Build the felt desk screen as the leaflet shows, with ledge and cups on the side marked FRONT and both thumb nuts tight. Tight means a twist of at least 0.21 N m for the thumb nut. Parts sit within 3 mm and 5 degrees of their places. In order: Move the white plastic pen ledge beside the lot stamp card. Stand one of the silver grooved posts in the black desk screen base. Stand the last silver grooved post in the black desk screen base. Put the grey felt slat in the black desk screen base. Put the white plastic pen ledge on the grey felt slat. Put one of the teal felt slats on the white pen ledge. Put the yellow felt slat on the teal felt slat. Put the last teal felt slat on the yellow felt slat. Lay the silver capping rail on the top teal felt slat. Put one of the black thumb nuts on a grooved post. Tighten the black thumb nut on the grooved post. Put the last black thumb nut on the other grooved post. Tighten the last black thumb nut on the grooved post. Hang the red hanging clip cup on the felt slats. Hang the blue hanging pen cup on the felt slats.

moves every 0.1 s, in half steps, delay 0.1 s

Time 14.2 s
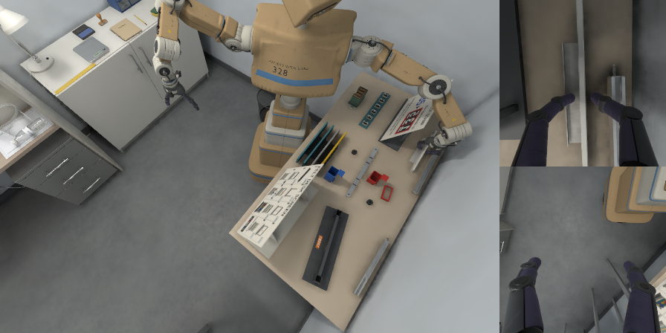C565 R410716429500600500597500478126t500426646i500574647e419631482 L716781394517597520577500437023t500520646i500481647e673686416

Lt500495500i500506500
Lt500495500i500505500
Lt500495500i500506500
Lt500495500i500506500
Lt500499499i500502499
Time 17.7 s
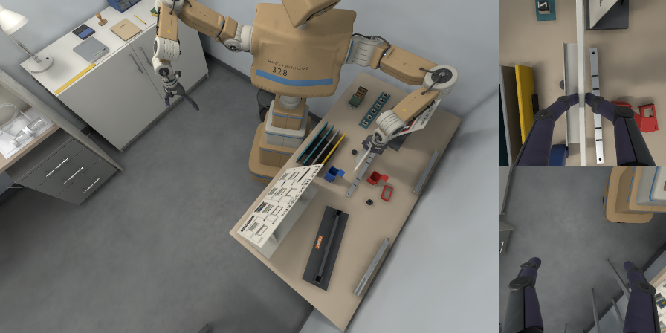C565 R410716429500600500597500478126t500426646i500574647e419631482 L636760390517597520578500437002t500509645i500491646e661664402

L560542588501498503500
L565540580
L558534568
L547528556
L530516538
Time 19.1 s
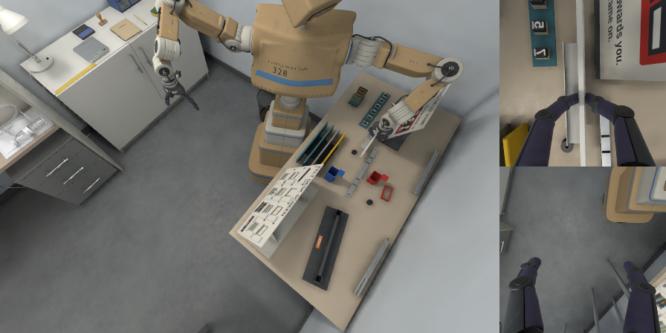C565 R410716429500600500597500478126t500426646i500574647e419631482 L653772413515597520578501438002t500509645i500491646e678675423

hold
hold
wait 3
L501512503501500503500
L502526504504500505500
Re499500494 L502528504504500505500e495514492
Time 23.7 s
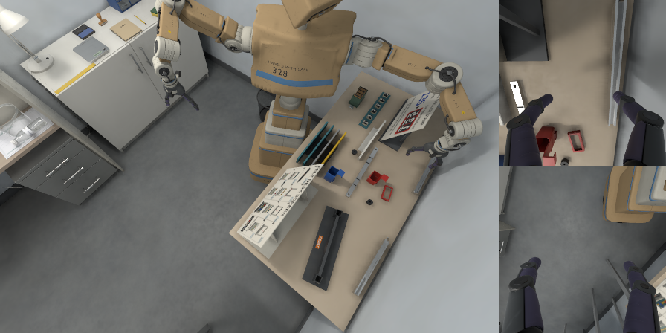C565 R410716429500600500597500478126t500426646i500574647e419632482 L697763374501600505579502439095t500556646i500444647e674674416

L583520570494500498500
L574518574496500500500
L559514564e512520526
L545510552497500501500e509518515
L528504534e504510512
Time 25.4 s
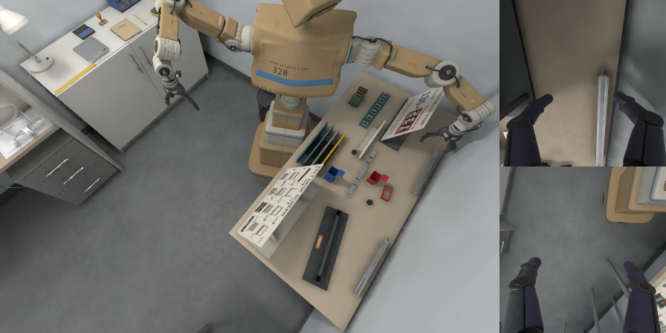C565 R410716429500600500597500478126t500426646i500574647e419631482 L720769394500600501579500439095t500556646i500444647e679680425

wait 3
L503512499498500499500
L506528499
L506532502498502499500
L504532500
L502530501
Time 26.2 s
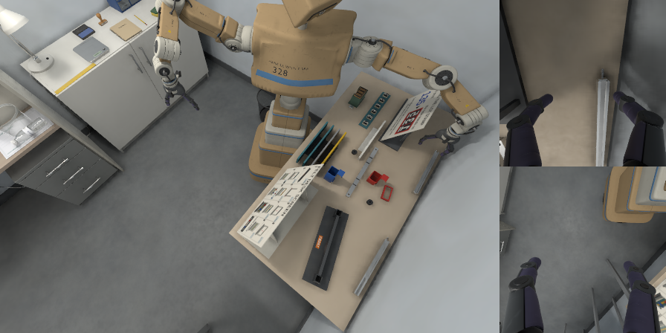C565 R410716429500600500597500478126t500426646i500574647e419631482 L721777394500600500579500439095t500556646i500444647e678683423

L501528503
L501520503e491524492
L499514502e494520491
Le499508494
hold
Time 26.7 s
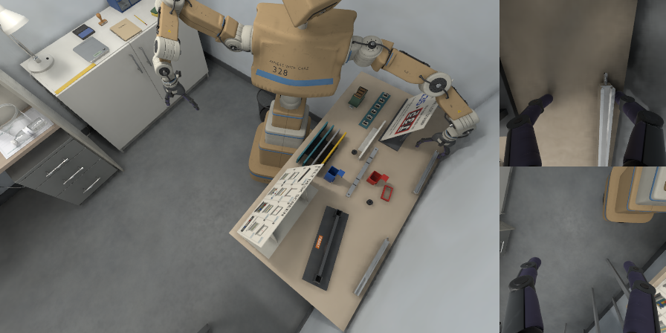C565 R410716429500600500597500478126t500426646i500574647e419631482 L722782394500600500579500439095t500556646i500444647e677688422

hold
L499496502
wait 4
Lt500494500i500505500
hold
Li500505500
Li500505500
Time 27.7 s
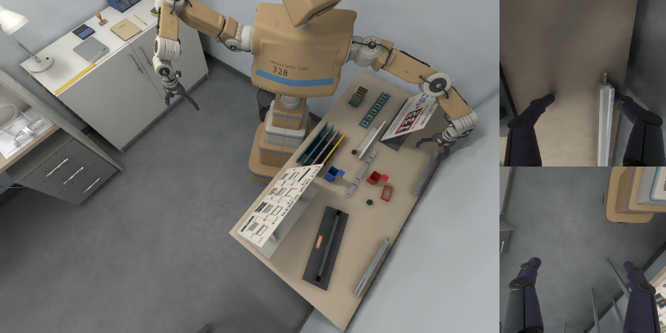C565 R410716429500600500597500478126t500426646i500574647e419631482 L722782394501600500579499439086t500551646i500449646e677688422

Li500505500
Lt500503500i500505500
Li500505500
Lt500503500i500505500
Li500505500
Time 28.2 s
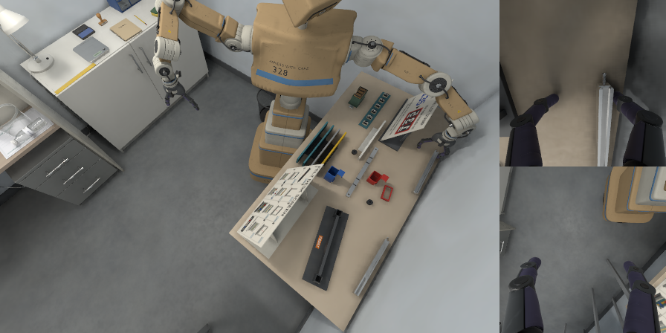C565 R410716429500600500597500478126t500426646i500574647e419631482 L722782394501600500579499439082t500554646i500456646e677688422

Li500505500
Li500505500
L499496502i500505500
Li500505500
Li500505500
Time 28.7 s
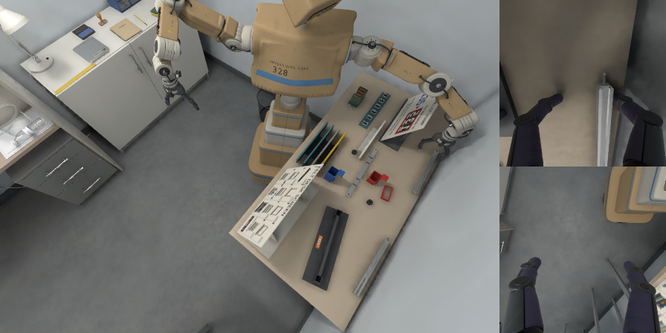C565 R410716429500600500597500478126t500426646i500574647e419631482 L722782394501600500579499439076t500554646i500462646e677688422

L500496500i500505500
L502496501i500505500
Li500505500
L499498502i500505500
Li500505500
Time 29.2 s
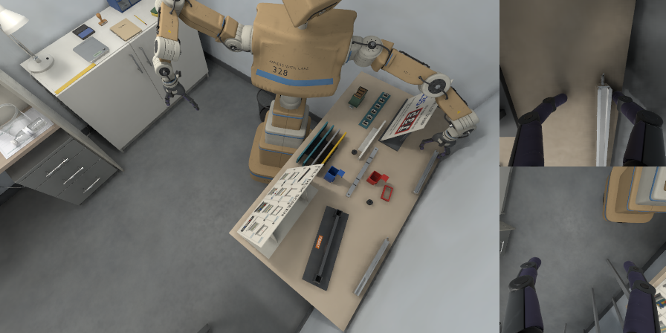C565 R410716429500600500597500478126t500426646i500574647e419631482 L722782393501600500579499439069t500554646i500469647e676688422

L500496500i500505500
Li500505500
Li500505500
L501496503i500505500
L502496501i500505500
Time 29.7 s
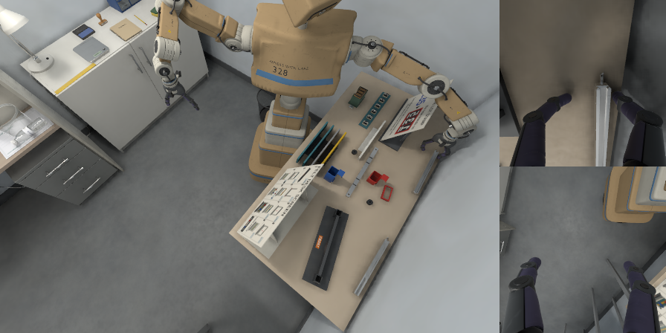C565 R410716429500600500597500478126t500426646i500574647e419631482 L722782393501600500579499439062t500554646i500476647e676689421

Li500505500
L500496500498498499500i500505500
Li500505500
Li500505500
L499496502i500505500
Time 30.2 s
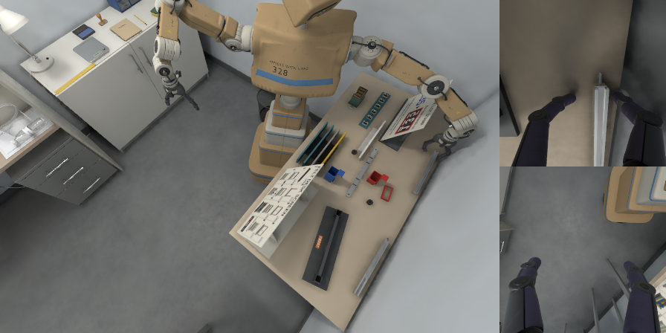C565 R410716429500600500597500478126t500426646i500574647e419631482 L723782393501600499579499439055t500554646i500482647e676689421

Li500505500
Li500505500
Li500505500
Li500505500
Li500505500
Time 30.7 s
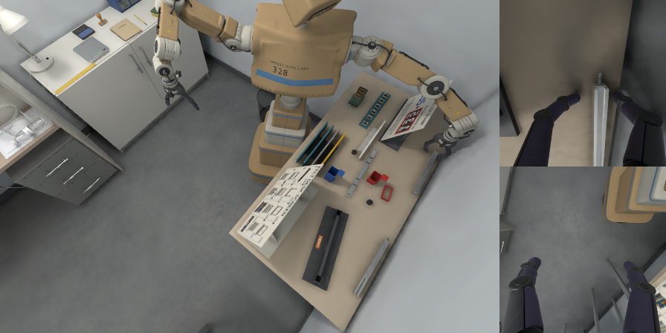C565 R410716429500600500597500478126t500426646i500574647e419631482 L723782393501600499579499439049t500554646i500489647e676689421

Li500505500
Lt500493500i500502499
Lt500489500i500507497
Lt500491500i500502500
Lt500494500
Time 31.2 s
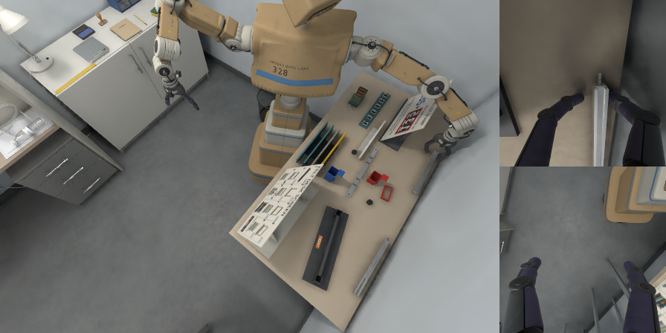C565 R410716429500600500597500478126t500426646i500574647e419631482 L723782393501600499579499439032t500545646i500497645e676689421

Lt500495500
Lt500495500
Lt500495500
Lt500495500
Lt500495500
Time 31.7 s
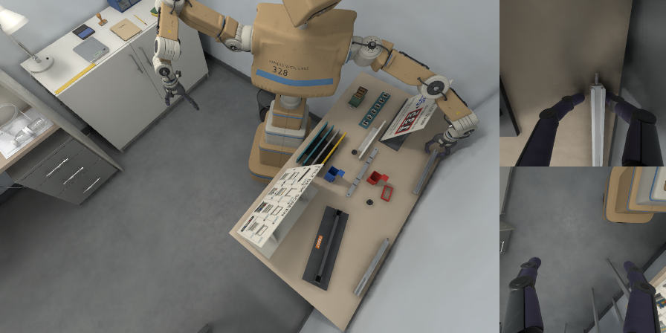C565 R410716429500600500597500478126t500426646i500574647e419631482 L723782393501600499579499439027t500539646i500496647e676689421

Lt500495500
Lt500495500
Lt500495500
Lt500494500
Lt500494500
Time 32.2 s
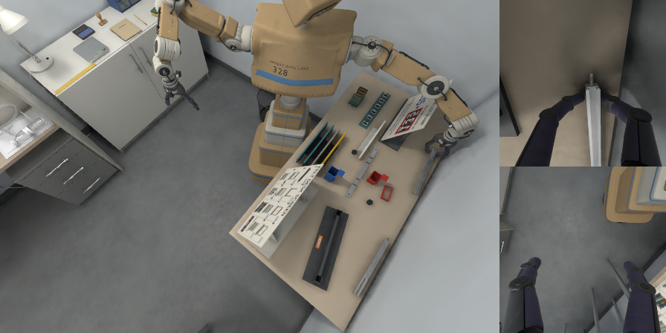C565 R410716429500600500597500478126t500426646i500574647e419631482 L723782393501600499579499439020t500532646i500496647e676689421

Lt500494500
Lt500498499i500503498
Lt500496498i500509496
Lt500493497i500514493
Lt500491498
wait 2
L492484509
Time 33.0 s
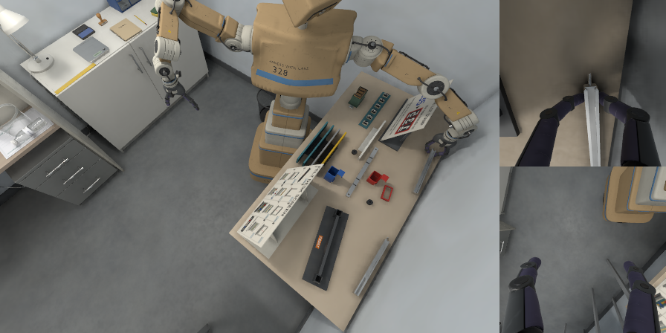C565 R410716429500600500597500478126t500426646i500574647e419631482 L723782393501600499579499439015t500529646i500497646e676689421

L484474514
L479468518
L479466518
L483474515502502501500
L488480511
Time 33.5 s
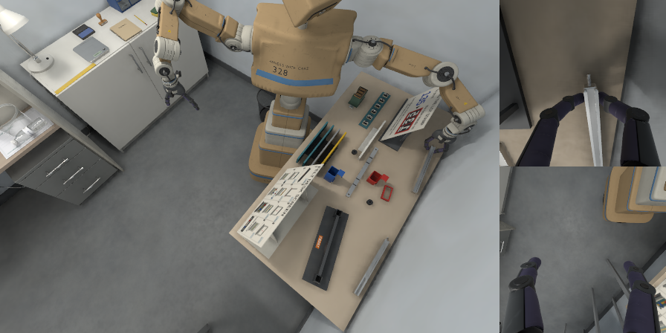C565 R410716429500600500597500478126t500426646i500574647e419631482 L719776396501600499579498439015t500529646i500497646e681681430

hold
L496494502
hold
hold
hold
R498492503e504490498 L499488502e501494503
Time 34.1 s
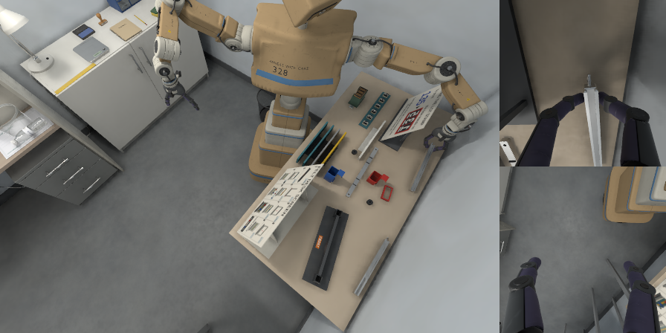C565 R410716429500600500597500478126t500426646i500574647e419631481 L718775397501600500579499439015t500529646i500497646e682680431

R498480503e504476498 L499476502e501482503
R499466502e504464498 L499464502e500470500
R498454503e504456498 L498454503e499464502
R498450503e506454499 L499448502e501462503
R498454503e504456498 L500450504e501464503
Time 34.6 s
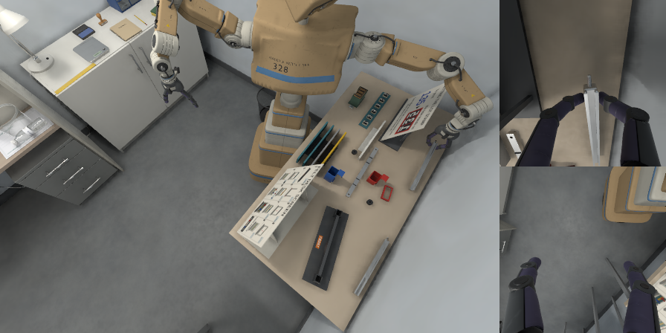C565 R410710429500600500597500478126t500426646i500574647e420624482 L718768396501600500579499439015t500529646i500497646e682675431

R499458502e502458497 L499454502e500464500
R499464502e500462496 L498460503500500500500e498466499
R499460502e501460498 L497458501e498464499
R498458503e501458498 L498456503e500462500
R498460503e501458498 L499456502e498462499
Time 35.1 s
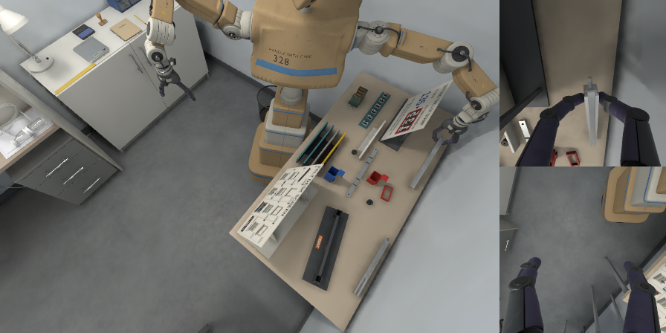C565 R410697429500600500597500478126t500426646i500574647e421611482 L718756396501600500579499439015t500529646i500497646e682662432

R498462503e500460496 L499458502e499464497
R498458503e502458497 L499456502e499462497
R498458503e501460498 L499456502e498464499
R499462502e499462497 L499460502e498466499
R499462502e499460497 L498460503e498466499
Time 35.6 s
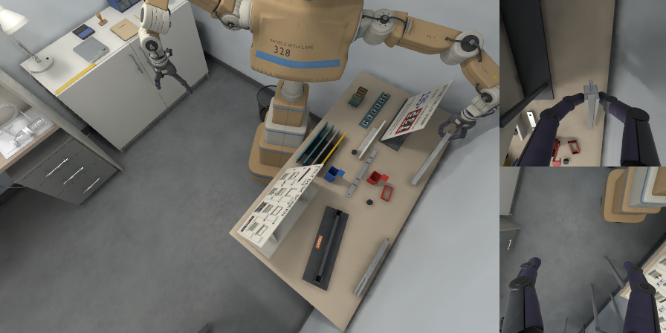C565 R410688429500600500597500478126t500426646i500574647e421602482 L718746396501600499579499439015t500529646i500497646e682654432

R498462503e500460496 L496458502e498464499
R498462503e499460497 L498458503e498464499
R498468503e498464496 L498466503i500511495e498468496
R498480503e498476496 L498478503e496480495
L499490502
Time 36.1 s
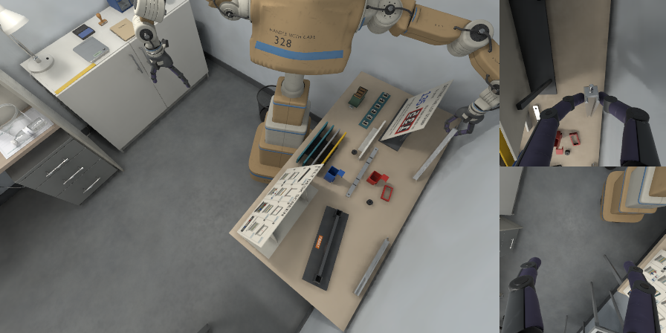C565 R410678429500600500597500478126t500426646i500574647e421592481 L718737397501600500579499439015t500529646i500497646e682645431

L499496502
hold
hold
hold
L488482492493498503500
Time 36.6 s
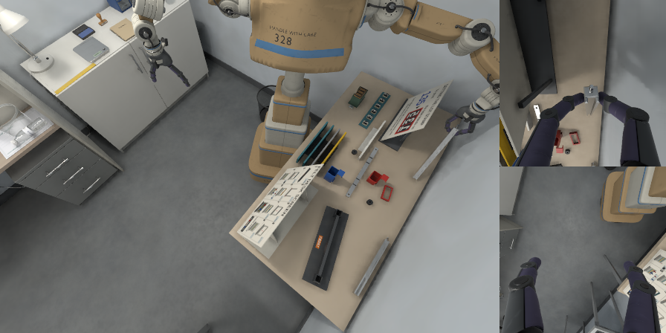C565 R410677429500600500597500478126t500426646i500574647e421591481 L718736396501600500579499439015t500529646i500497646e681644431

L478470479487498509500
L468460468482498513500
L463458462479498515500
L459460457478500516500
L456462453478500516500
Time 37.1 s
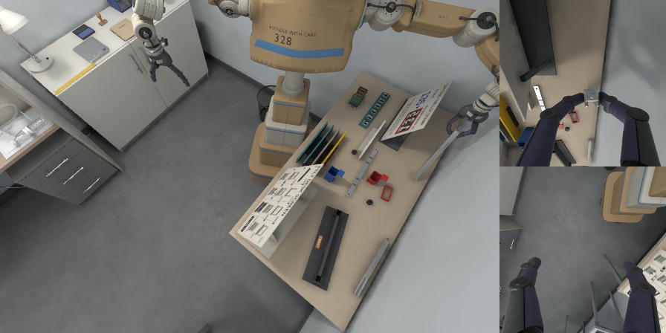C565 R410677429500600500597500478126t500426646i500574647e421591481 L710728387490598484580498440015t500529646i500497646e684638437

L456466450478498516500
L458472451479498518500
L456474450479498518500
L458476454481498514500
L470468469485498509500
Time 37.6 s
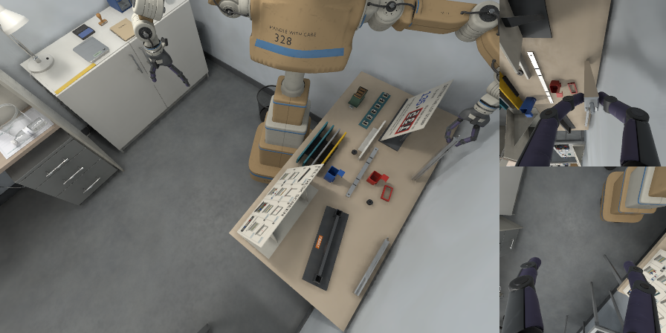C565 R410677429500600500597500478126t500426646i500574647e421591481 L699721372477591466581499442015t500529646i500497646e685636440

L484460485490500505500
L495464497
L497474501499500502500
L498486503
hold
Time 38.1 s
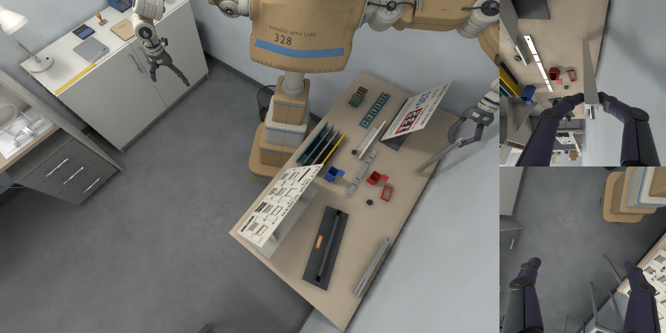C565 R410677429500600500597500478126t500426646i500574647e421591481 L697714370475589462582499442015t500529646i500497646e685634441

hold
hold
hold
hold
hold
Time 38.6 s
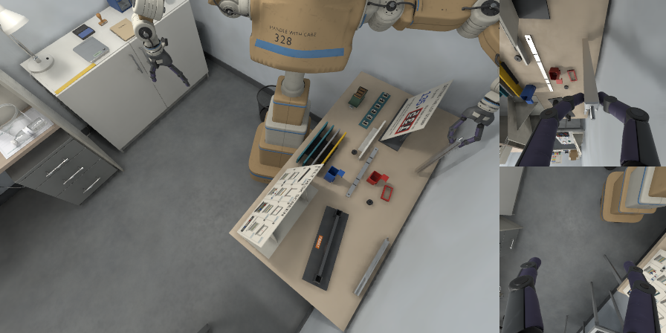C565 R410677429500600500597500478126t500426646i500574647e421591481 L697714370475589463582499442015t500529646i500497646e685634441

hold
hold
hold
hold
L500494504
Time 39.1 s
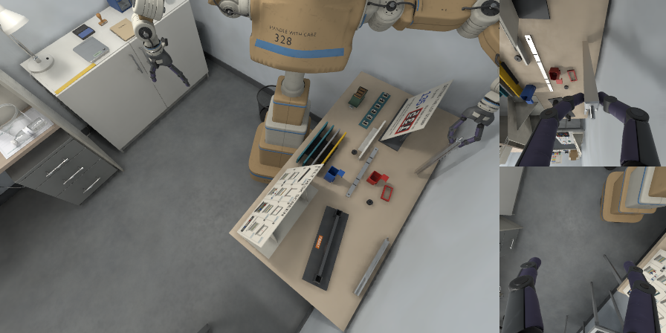C565 R410677429500600500597500478126t500426646i500574647e421591481 L697714370475589463582499442015t500529646i500497646e685634441

hold
hold
L498496503
hold
L494494501t500488497i500516492
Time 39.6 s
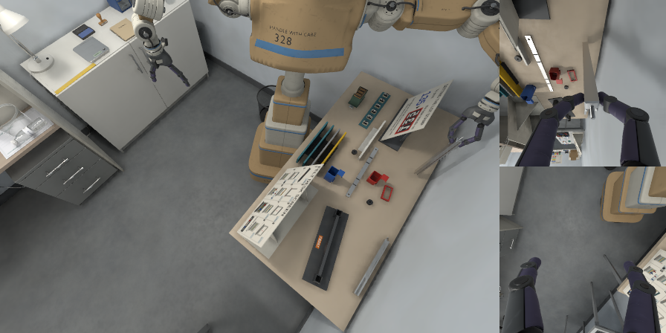C565 R410677429500600500597500478126t500426646i500574647e421591481 L697714370475589463582499442015t500529646i500497646e685634441

L481488493t500477492i500529480
L462478481499500497500t500466485i500541465
L441468467500502496500t500466484i500542464
L425462454500502496500t500466484i500543464
L415462448502500497500
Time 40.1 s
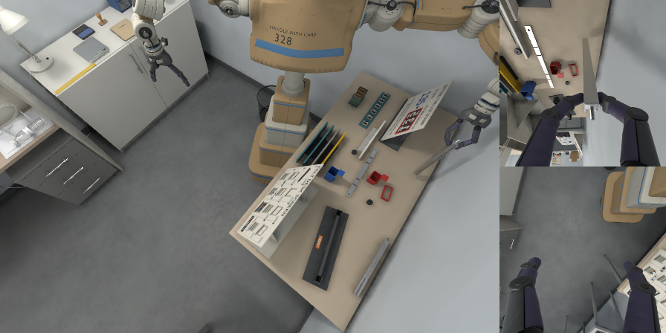C565 R410677429500600500597500477126t500426646i500574647e421591481 L685709363477590463581497441013t500527645i500497646e684635440

L411462446500500496500
L411464446499498497500
L411468446496494500500
L406470442494492501500
L408472443494492501500
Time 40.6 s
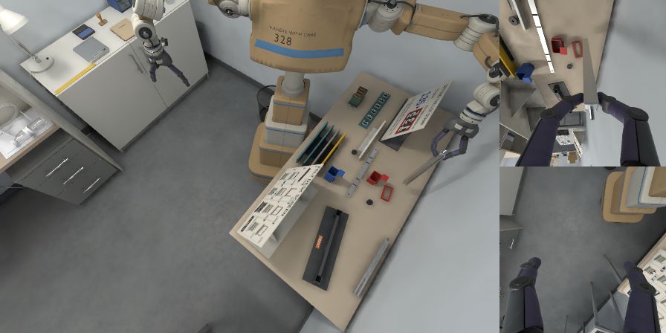C565 R410677429500600500597500478126t500426646i500574647e421591481 L662701347480590461583495445013t500527645i500497646e680640427

L411474443494492501500
L412474444493492500500
L412474444493492500500e458496440
L408472443492492502500e453484436
L411472443493492500500e446480437
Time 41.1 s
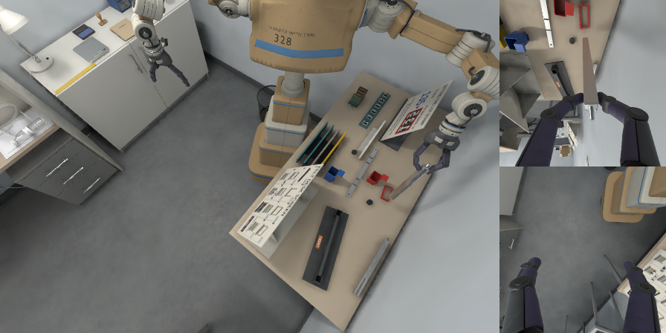C565 R410677429500600500597500478126t500426646i500574647e421591482 L638695330482587455587493452013t500527645i500497646e669640410

L410474444493492500500e438482437
L408476443494490501500e428488437
L406482450496492502500e422492440
L403500462502494501500e417492444
L399514473506496502500
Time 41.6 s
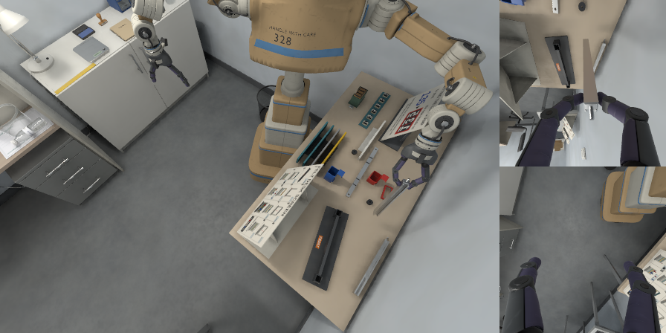C565 R410677429500600500597500478126t500426646i500574647e421591482 L616691316484586452590493458013t500527645i500497646e655637398

L402530487512500500500
L407538497513502501500
L420538503513502501500
L438530503511500502500
L460518503507500500500
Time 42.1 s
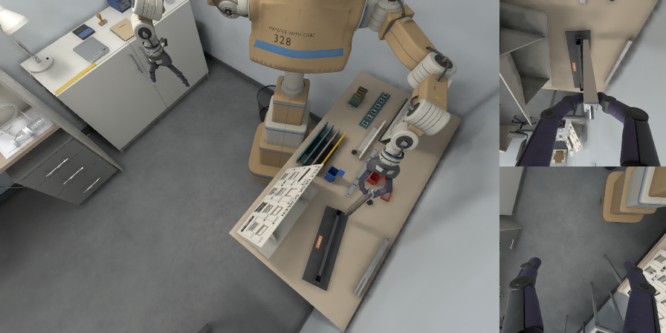C565 R410678429500600500597500478126t500426646i500574647e421591482 L591700313483591462590499457013t500527645i500497646e631637387

L481510504
L492502505
hold
R503498502 Li500543463
hold
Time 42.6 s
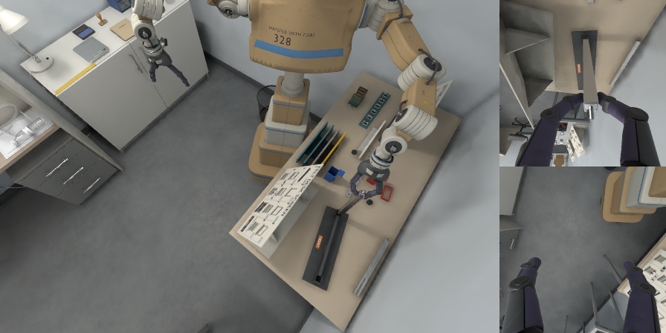C565 R410678429500600500597500478126t500426646i500574647e421591482 L587703313484592464590499457013t500527645i500497646e623638385

hold
hold
L504496505502500501500
L506496506
hold
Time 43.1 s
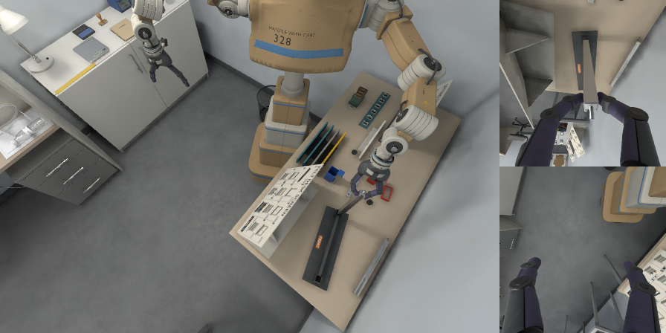C565 R410678429500600500597500478126t500426646i500574647e421591482 L587703313483592465590500457013t500527645i500497646e623637385

hold
hold
hold
hold
hold
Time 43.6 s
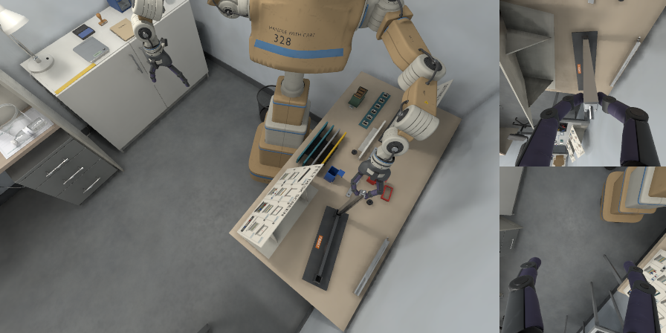C565 R410678429500600500597500478126t500426646i500574647e421591482 L587703313483592465590500457013t500527645i500497646e623638385

hold
hold
L501500506
L501502506
L501504503
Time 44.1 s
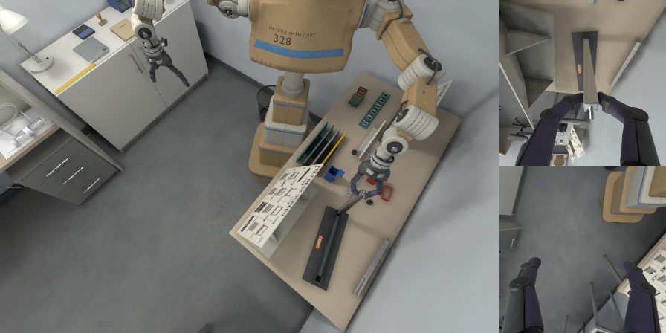C565 R410678429500600500597500478126t500426646i500574647e421591482 L587704314483592465590500457013t500527645i500497646e624638385

L499504502
L499504502
L501502503
L501502506
L501504506
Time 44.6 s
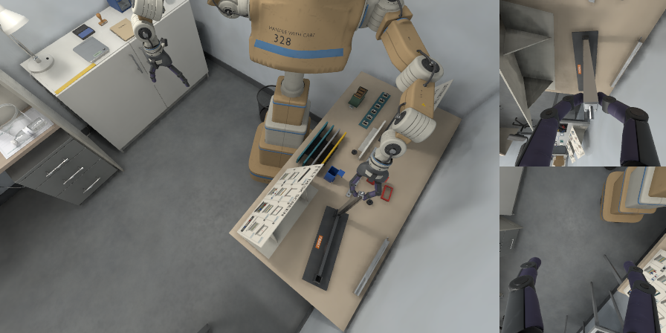C565 R410678429500600500597500478126t500426646i500574647e421591482 L587705313483592465590500457013t500527645i500497646e622639385

L504504505
L504504505
L502506504
L501504506
L501502506
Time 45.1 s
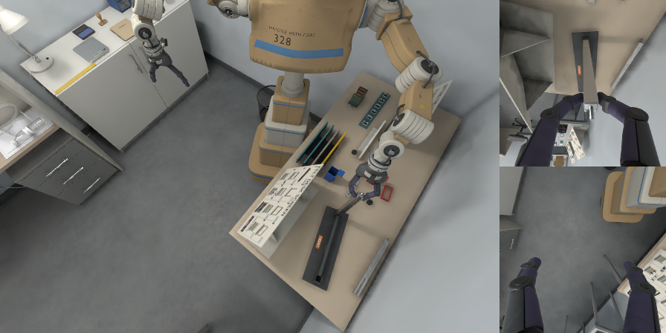C565 R410678429500600500597500478126t500426646i500574647e421591482 L587708313483592465590500457013t500527645i500497646e623640385

L502498504
Lt500467485i500544462
hold
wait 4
L504508505
L506520506499502502500
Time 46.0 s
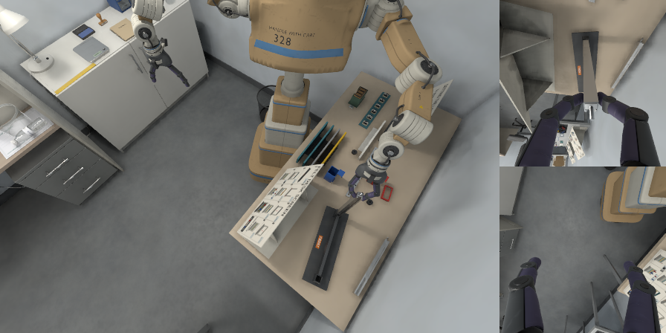C565 R410678429500600500597500478126t500426646i500574647e421591482 L587708313483592465590500457013t500527645i500497646e623640385

L507526504
L507526504
L505520503499500502500
L505516503
L504510505
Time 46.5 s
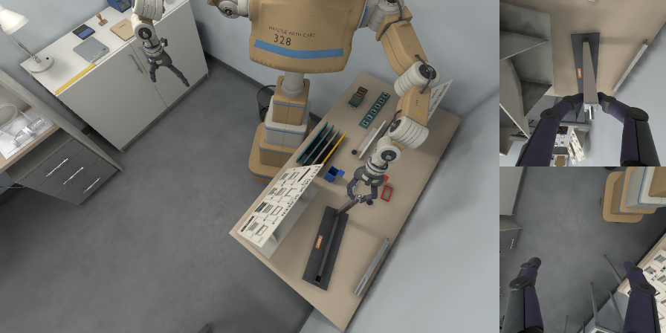C565 R410678429500600500597500478126t500426646i500574647e421591482 L587715313482592464590501456013t500527645i500497646e624645386

L504508505
L502506504
L501506506
hold
L504502505
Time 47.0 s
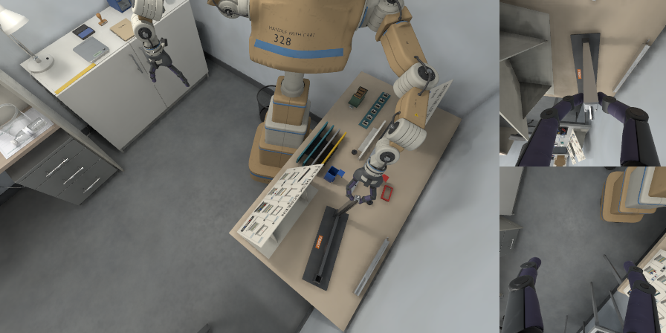C565 R410678429500600500597500478126t500426646i500574647e421591482 L588717313482591464590501456013t500527645i500497646e625646386

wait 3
R503496502
hold
hold
Lt500509500i500508495
Lt500523499i500473504
Lt500526499i500467504
Lt500522498i500464505
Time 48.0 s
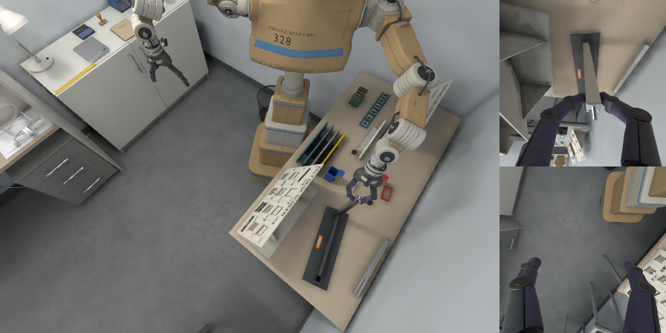C565 R410678429500600500597500478126t500426646i500574647e421591482 L588718313482592464590501456033t500540645i500491647e624646386

Lt500500501i500492500
Lt500489501i500510498
Lt500487502i500516498
Li500512498
hold
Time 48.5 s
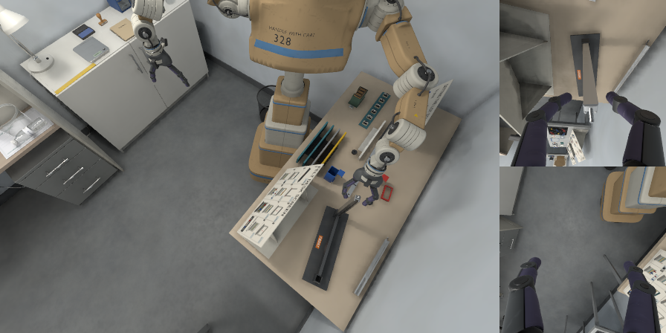C565 R410678429500600500597500478126t500426646i500574647e421591482 L588718313482592464590501456046t500542646i500479648e624646386

Lt500499500
hold
hold
L502480504
L502464504
L502450504
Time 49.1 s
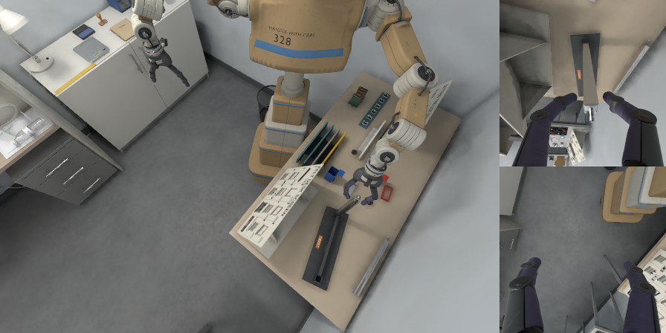C565 R410678429500600500597500478126t500426646i500574647e421591482 L588715313482592464590501456040t500540646i500483647e625644386

L503444507
L508444517
L517450530
L524464537
L524478537e541484510
